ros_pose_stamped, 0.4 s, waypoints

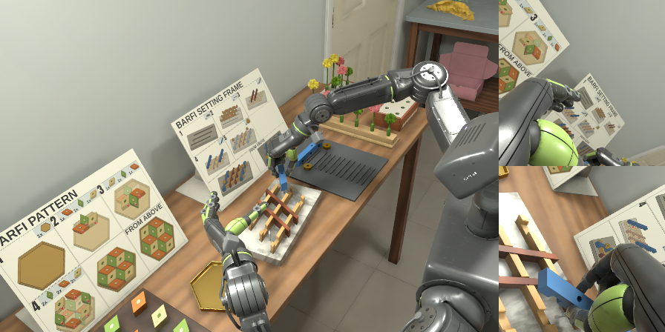R 544 -208 113, 0 -1 -100, 85 53 -1, 5, tips 15 33 124, 16 62 125, 7 45 63, -10 42 56, -22 42 51. L 483 131 292, 8 -99 11, -99 -7 9, 96, tips 15 12 123, 21 -106 124, 4 -106 125, -13 -107 122, -28 -104 102. Base. Camera 68 756 932, 42 -69 -59, -88 -48 -7
right_pose: {position: {x: 0.5438, y: -0.2084, z: 0.1128}, orientation: {x: 0.486, y: 0.874, z: -0.006, w: 0.002}}
right_gripper: {position: 0.0049}
right_thumb: {thumb_x: 0.0153, thumb_y: 0.0334, thumb_z: 0.1237}
right_index: {index_x: 0.0159, index_y: 0.0623, index_z: 0.1246}
right_middle: {middle_x: 0.0069, middle_y: 0.0445, middle_z: 0.0631}
right_ring: {ring_x: -0.0099, ring_y: 0.0423, ring_z: 0.0560}
right_little: {little_x: -0.0218, little_y: 0.0420, little_z: 0.0508}
left_pose: {position: {x: 0.4826, y: 0.1309, z: 0.2925}, orientation: {x: 0.511, y: -0.431, z: 0.521, w: 0.531}}
left_gripper: {position: 0.0960}
left_thumb: {thumb_x: 0.0150, thumb_y: 0.0120, thumb_z: 0.1231}
left_index: {index_x: 0.0211, index_y: -0.1056, index_z: 0.1242}
left_middle: {middle_x: 0.0040, middle_y: -0.1062, middle_z: 0.1253}
left_ring: {ring_x: -0.0126, ring_y: -0.1069, ring_z: 0.1215}
left_little: {little_x: -0.0281, little_y: -0.1044, little_z: 0.1022}
base: {forward: 0.0000, left: 0.0000, turn_left: 0.000}

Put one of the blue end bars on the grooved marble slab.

right_pose: {position: {x: 0.5059, y: -0.0507, z: 0.1126}, orientation: {x: 0.287, y: 0.957, z: -0.010, w: 0.030}}
right_gripper: {position: 0.0000}
right_thumb: {thumb_x: 0.0160, thumb_y: 0.0440, thumb_z: 0.1202}
right_index: {index_x: 0.0173, index_y: 0.0523, index_z: 0.1214}
right_middle: {middle_x: 0.0069, middle_y: 0.0446, middle_z: 0.0631}
right_ring: {ring_x: -0.0104, ring_y: 0.0419, ring_z: 0.0567}
right_little: {little_x: -0.0214, little_y: 0.0420, little_z: 0.0508}
left_pose: {position: {x: 0.4825, y: 0.1321, z: 0.2924}, orientation: {x: 0.511, y: -0.431, z: 0.521, w: 0.530}}
